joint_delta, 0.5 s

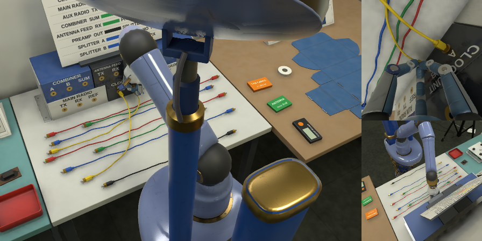R joints -18 46 -32 93 41 36 -34, 632 -35 48, 27 -1 -96, 96 0 27, 3, tips 0 -17 149, 7 -2 144, -5 -1 142. Torso joints 505. Base. Camera -390 350 1024, 59 -34 -73, -49 -87 2

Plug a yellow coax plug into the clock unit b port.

R519454542566571388413497t500517492i491500496m508500497 B500500500
